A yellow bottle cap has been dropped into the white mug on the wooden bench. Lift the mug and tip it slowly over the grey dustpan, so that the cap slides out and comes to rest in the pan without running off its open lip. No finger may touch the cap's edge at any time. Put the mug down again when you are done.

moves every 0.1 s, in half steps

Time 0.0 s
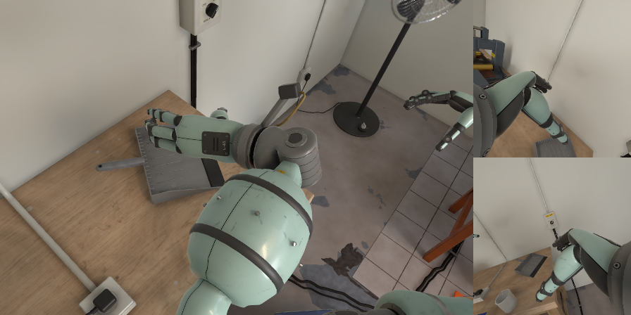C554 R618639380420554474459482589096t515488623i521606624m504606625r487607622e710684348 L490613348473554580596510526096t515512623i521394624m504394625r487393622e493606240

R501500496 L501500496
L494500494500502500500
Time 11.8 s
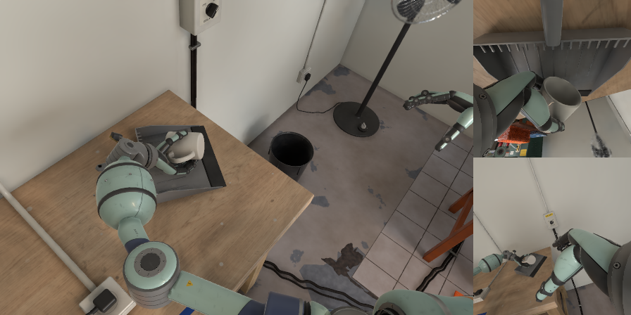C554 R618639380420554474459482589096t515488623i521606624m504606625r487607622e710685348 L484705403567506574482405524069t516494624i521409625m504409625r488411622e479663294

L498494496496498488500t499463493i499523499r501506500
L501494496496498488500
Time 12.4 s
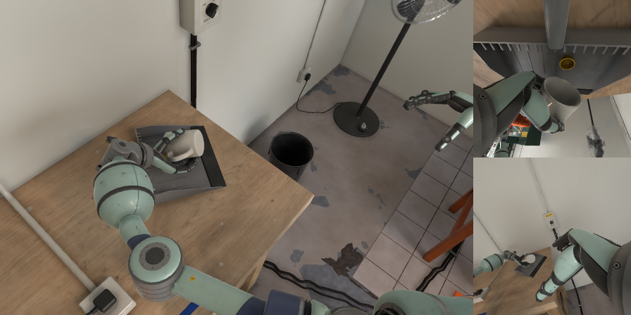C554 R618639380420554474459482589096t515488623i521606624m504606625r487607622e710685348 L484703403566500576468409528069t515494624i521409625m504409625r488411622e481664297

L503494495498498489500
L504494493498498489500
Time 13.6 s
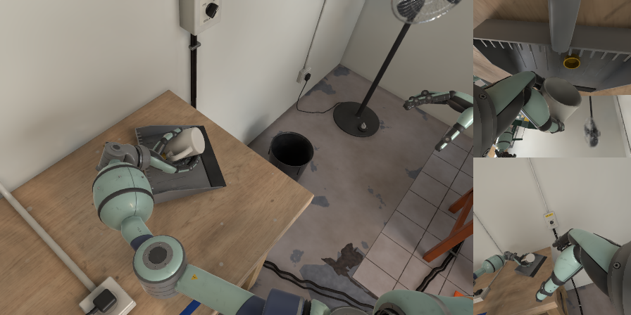C554 R618639380420554474459482589096t515488623i521606624m504606625r487607622e710685348 L484702403564494577456416530069t515494624i521409625m504409625r488411622e482668299

L503488495510506507500
L503480495520512513500e520514535
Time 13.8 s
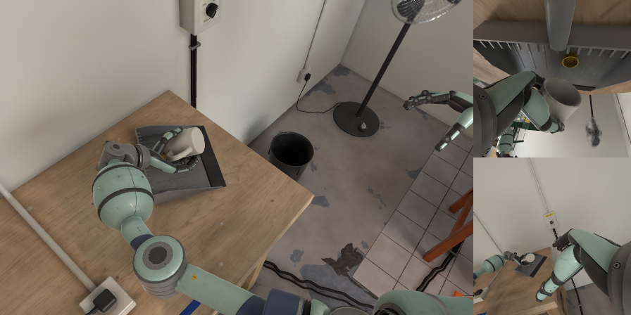C554 R618639380420554474459482589096t515488623i521606624m504606625r487607622e710685348 L484702403565494576458414529069t515494624i521409625m504409625r488411622e482668299

L503472495528516519500
L506472492535520523500
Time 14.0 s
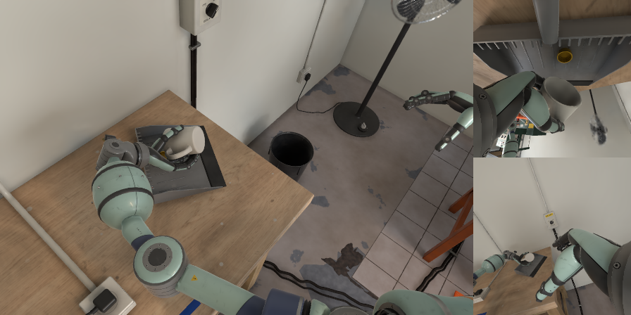C554 R618639380420554474459482589096t515488623i521606624m504606625r487607622e710685348 L484699403571490570466408522069t515494624i521409625m504409625r488411622e482669299

L507468486542524528500
L515470474543524529500
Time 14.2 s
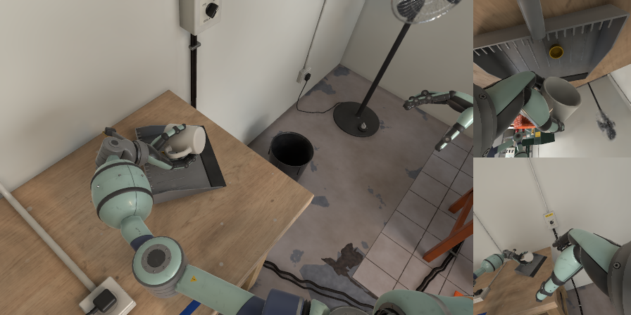C554 R618639380420554474459482589096t515488623i521606624m504606625r487607622e710685348 L484697403576488564474404513069t515494624i521409625m504409625r488410622e482668298

L522474464543524529500
L528480454543524529500
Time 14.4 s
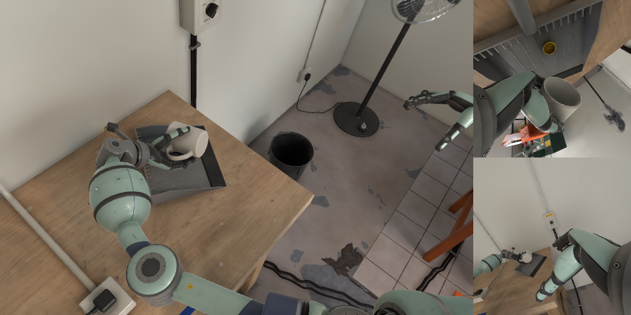C554 R618639380420554474459482589096t515488623i521606624m504606625r487607622e710685348 L486694400583487555485401499069t515493624i521409625m504409625r488410622e480668293

L531484446542524531500t501463494
L534486441540524529500
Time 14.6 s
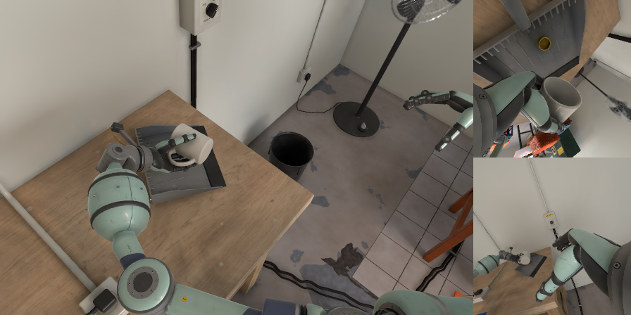C554 R618639380420554474459482589096t515488623i521606624m504606625r487607622e710685348 L489692394589488545494402484069t514493624i521409625m504409625r488410622e477666286

L539488437542524528500
L543492432543526529500
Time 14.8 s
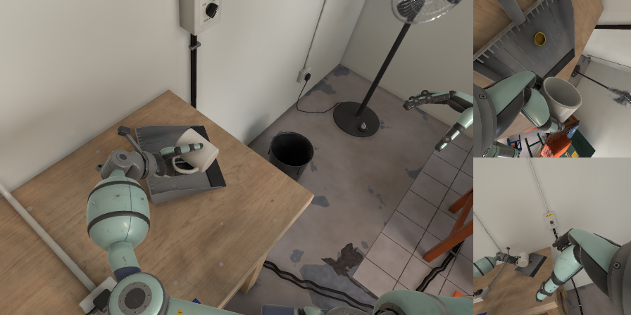C554 R618639380420554474459482589096t515488623i521606624m504606625r487607622e710685348 L493691388593491535503405469069t514494624i521409625m504409625r488410622e475664278

L544494431542526531500t502461493i499524499
L545496429542526531500t503460492
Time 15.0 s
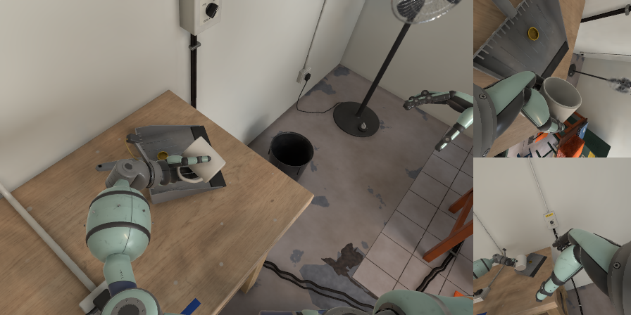C554 R618639380420554474459482589096t515488623i521606624m504606625r487607622e710685348 L499691379597498523510414450069t514494624i521410626m504409625r488410622e474661270

L545496429542526531500
L543494428543526529500
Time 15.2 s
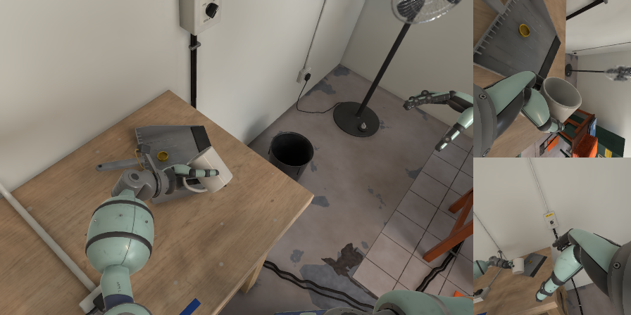C554 R618639380420554474459482589096t515488623i521606624m504606625r487607622e710685348 L504691371599506514514424436069t514494624i521410626m504409625r488410622e474656263

L543494428543526529500
L545496429542526531500e502480465
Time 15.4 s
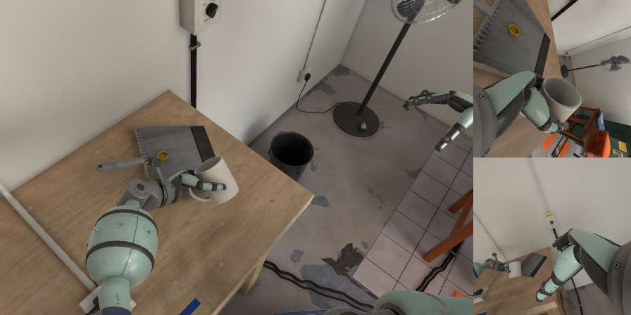C554 R618639380420554474459482589096t515488623i521606624m504606625r487607622e710685348 L507691365599512508514434426069t514494624i521410626m504409625r488410622e474650257

L545498429542526531500
L544500431543526529500
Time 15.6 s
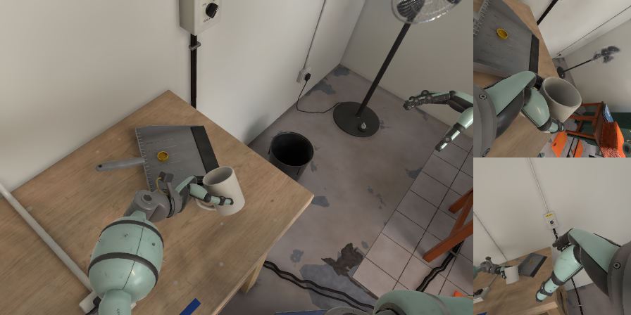C554 R618639380420554474459482589096t515488623i521606624m504606625r487607622e710685348 L512691358597523502513448415069t514494624i521410626m504409625r488410622e475647251

L542510430540526529500
L542516434540526529500
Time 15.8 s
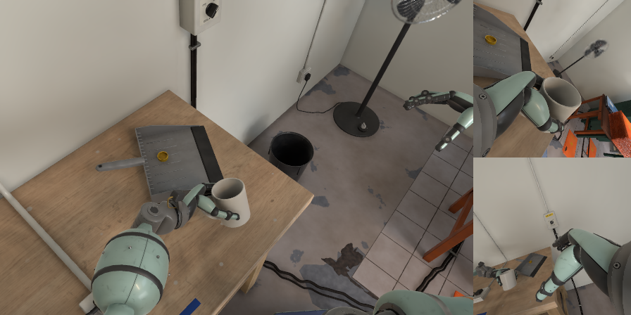C554 R618639380420554474459482589096t515488623i521606624m504606625r487607622e710685348 L518693349593535496509468406069t514494624i521410626m504409625r488410622e477644245

L541528436542526528500e504512479
L536548440540524527500e502534479
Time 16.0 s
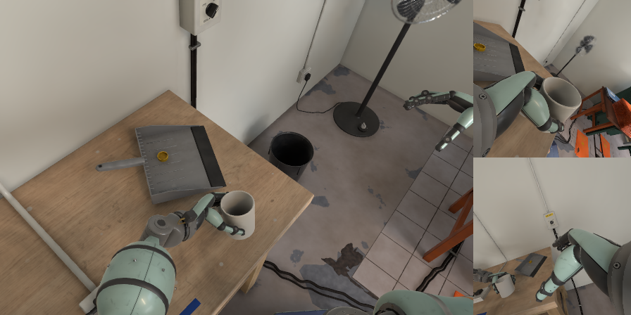C554 R618639380420554474459482589096t515488623i521606624m504606625r487607622e710685348 L522696342589545494502483401069t514494624i521410626m504409625r488411622e478643240

L530566448533520522500e498544489
L518566466518512512500t504460492i498524498r500506500e492540512
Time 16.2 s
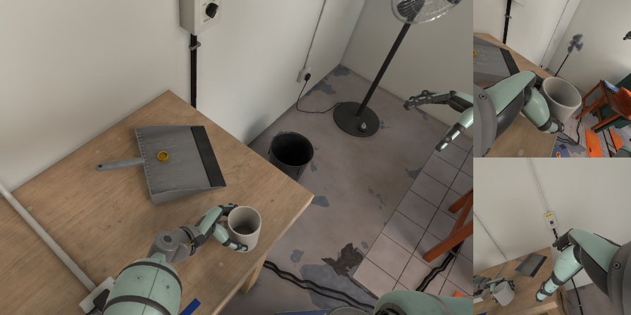C554 R618639380420554474459482589096t515488623i521606624m504606625r487607622e710684348 L524701338585552494497494400069t514494624i521410626m504409625r488411622e479647236

L507558486e488536526
L501540496e487528530
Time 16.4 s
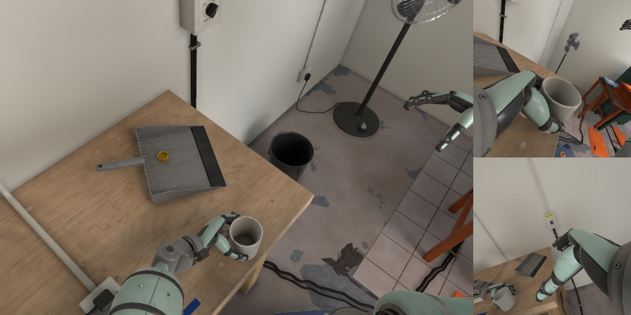C554 R618639379420554474459482589096t515488623i521606624m504606625r487607622e710685348 L526710335583555494494499400069t515494624i520410625m504410625r487411622e479651236

L499524497499500502500e489520527
L499508497
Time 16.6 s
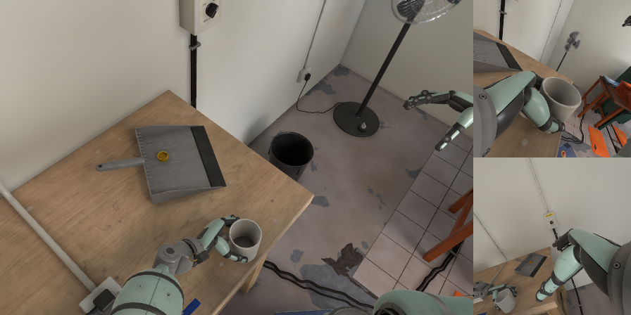C554 R618639380420554474459482589096t515488623i521606624m504606625r487607622e710684348 L526713335583555494493499400069t517494624i520410625m504410625r487412622e479652236

hold
L498502496
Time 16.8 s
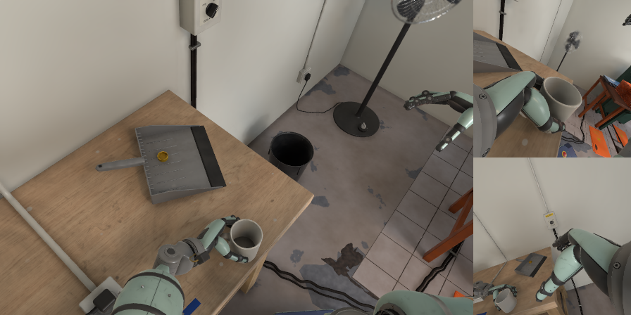C554 R618639379420554474459482589096t515488623i521606624m504606625r487607622e710685348 L526713335583556494494499400069t517494625i521410625m504410625r487412622e479653236

hold
R499498497 Lt500469496i499518500m501510499r501504500
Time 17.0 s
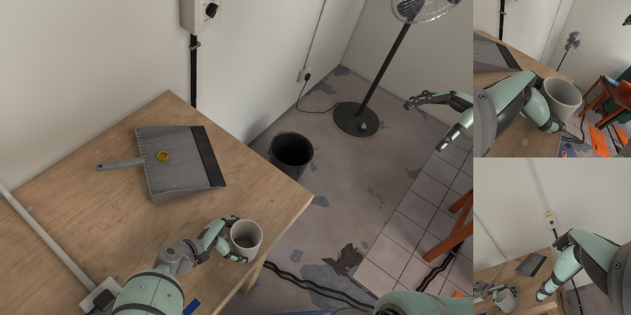C554 R618639380420554474459482589096t515488623i521606624m504606625r487607622e710685348 L526713335583556494493499400069t517494625i521410626m504410625r487412622e479653236

L499500497t500489500i499506500m500503500r500501500
L499498497t500501500i500499500m500499500r500499500
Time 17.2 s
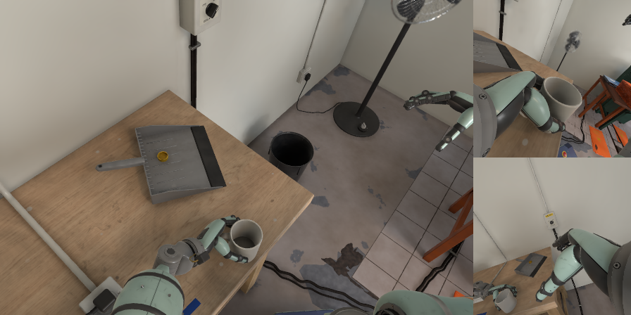C554 R618639380420554474459482589096t515488623i521606624m504606625r487607622e710685348 L526713335583556494493499400070t517495625i521410626m504410625r488411622e479653236

hold
Li500499500m500499500r500499500
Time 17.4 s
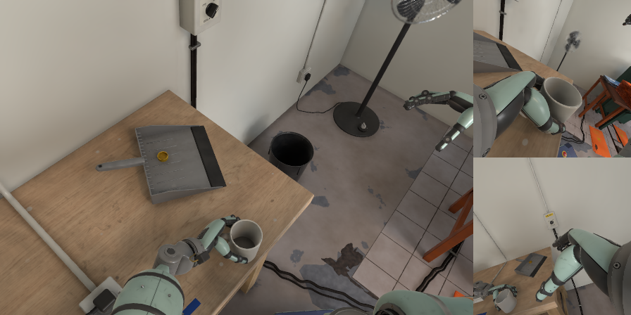C554 R618639380420554474459482589096t515488623i521606624m504606625r487607622e710685348 L526713335583556494494499400073t516497624i521408625m504409625r487411622e479653236

L499498497500500500500t501500500i500499500m500499500r500499500
Lt501501500i500497500m500497500r500497500
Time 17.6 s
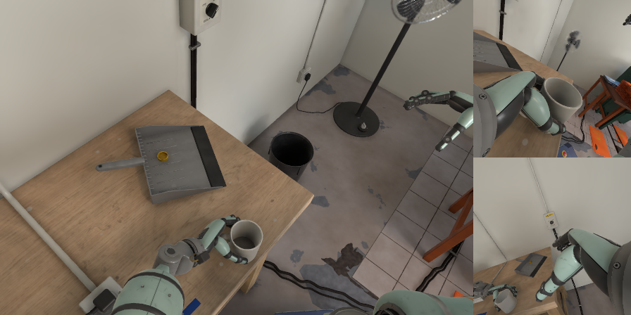C554 R618639380420554474459482589096t515488623i521606624m504606625r487607622e710685348 L526713335583556494494499400074t516497624i521408625m504408625r487410622e479653236

Lt500506500i500494500m500494500r500493500
Lt499511499i500491500m500491500r500491500
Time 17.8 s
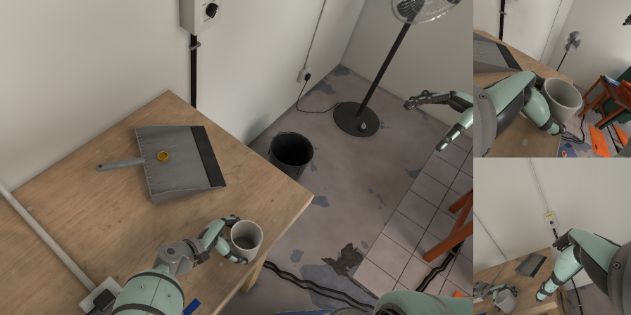C554 R618639379420554474459482589096t515488623i521606624m504606625r487607622e710685348 L526713335583556494494499400079t517499624i521405626m504406626r487407622e479653236

L494496498t499511500i500492500m500489500r500489500
L485490497t499509499i500493499m500491500r500489500
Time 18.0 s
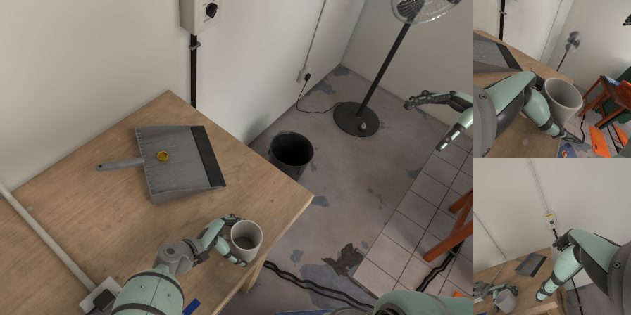C554 R618639380420554474459482589096t515488623i521606624m504606625r487607622e710685348 L526713335583556494494499400090t516505624i521400626m504401626r487402622e479653236

L472478498t500506499i500496499r500493500
L462466499t500503499r500496500
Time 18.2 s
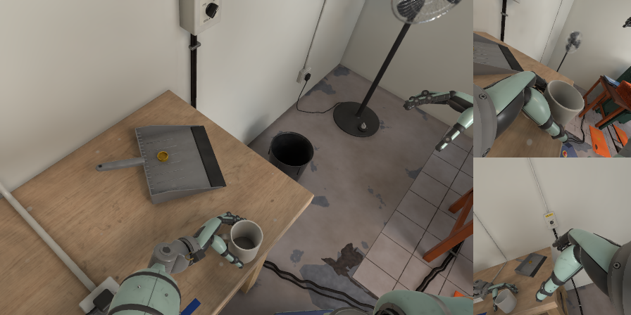C554 R618639380420554474459482589096t515488623i521606624m504606625r487607622e710685348 L523711335583556494494499400096t515512623i521395625m504394626r487394622e479652235

L452454499t500501500
L445442499
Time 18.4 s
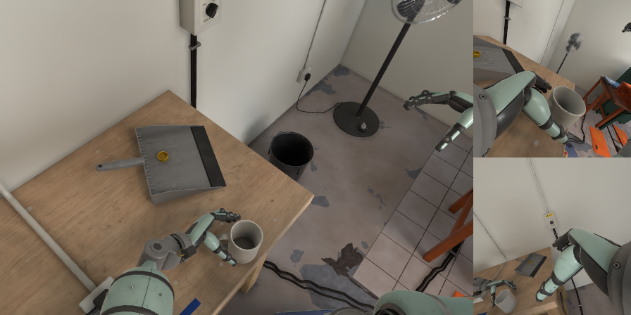C554 R618639380420554474459482589096t515488623i521606624m504606625r487607622e710685348 L519708335583556494494499400096t516512623i521395624m504394626r487393622e479652234

L442432500
L448428499
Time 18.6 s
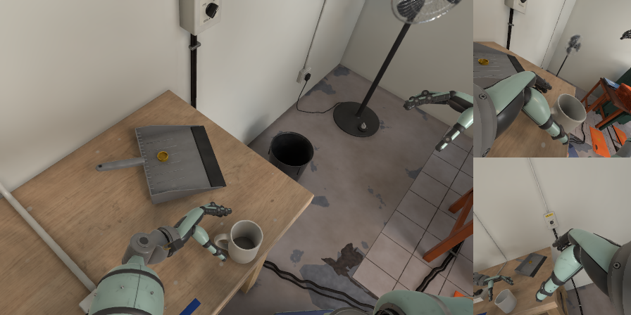C554 R618639380420554474459482589096t515488623i521606624m504606625r487607622e710685348 L511699336583556494494499400096t515513623i521395624m504394626r487393622e480651233

L457426500
L467426499
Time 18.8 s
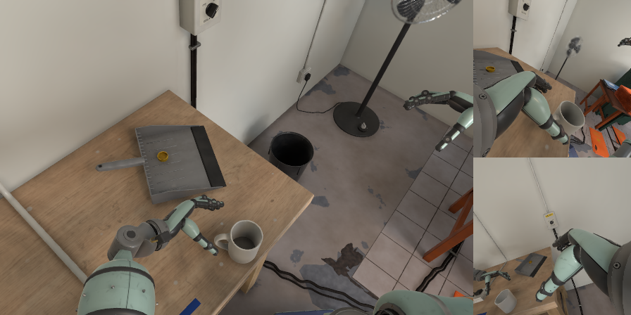C554 R618639380420554474459482589096t515488623i521606624m504606625r487607622e710685348 L506691336583556494494499400096t515512623i521395624m504394626r487393622e480650232

L479442498
L489464498
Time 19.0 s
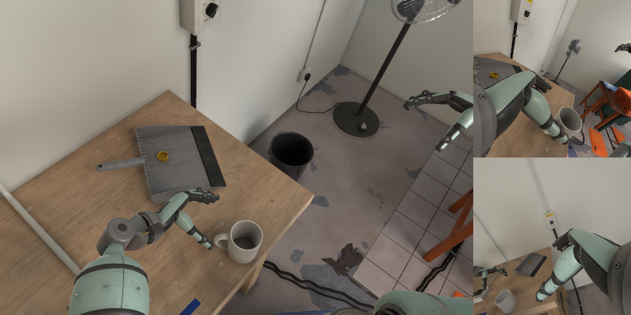C554 R618639380420554474459482589096t515488623i521606624m504606625r487607622e710685348 L504685336582556494494499400096t515512623i521395624m504394626r487393622e480650232

L494482498
hold
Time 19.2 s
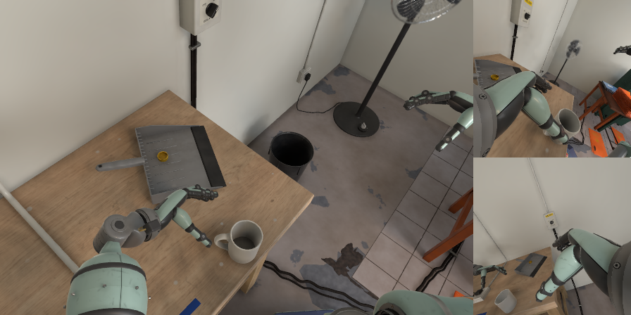C554 R618639380420554474459482589096t515488623i521606624m504606625r487607622e710685348 L503683336582556494494499400096t515512623i521395624m504394626r487393622e480650232

hold
hold
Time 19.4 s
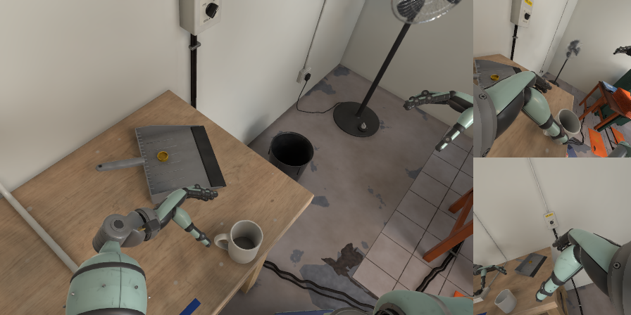C554 R618639380420554474459482589096t515488623i521606624m504606625r487607622e710685348 L503682337583556494494499400096t515512623i521395624m504394626r487393622e480650232

hold
hold
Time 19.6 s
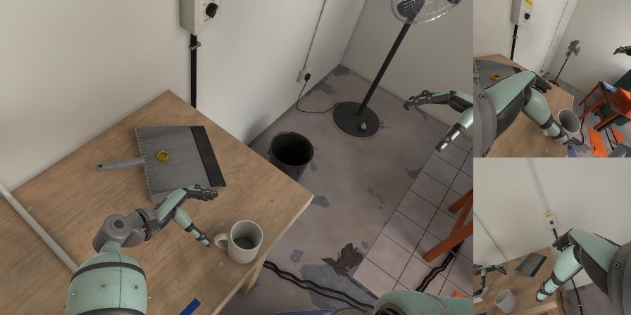C554 R618639380420554474459482589096t515488623i521606624m504606625r487607622e710685348 L503683337583556494494499400096t515512623i521395624m504394626r487393622e480650232

hold
hold
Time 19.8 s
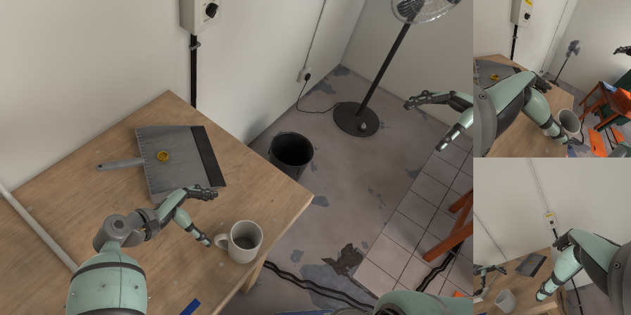C554 R618639380420554474459482589096t515488623i521606624m504606625r487607622e710685348 L503683337583556494494499400096t515512623i521395624m504394626r487393622e480650232

hold
hold
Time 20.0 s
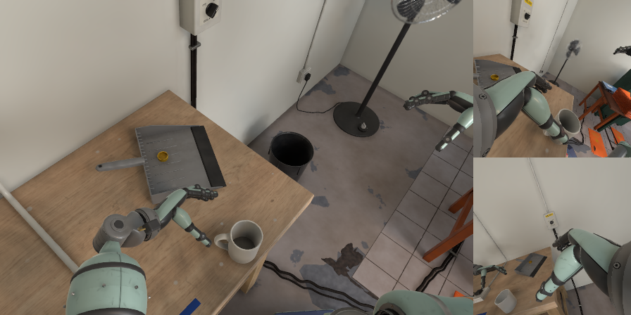C554 R618639380420554474459482589096t515488623i521606624m504606625r487607622e710685348 L503683337583556494494499400096t515512623i521395624m504394626r487393622e480650232

done
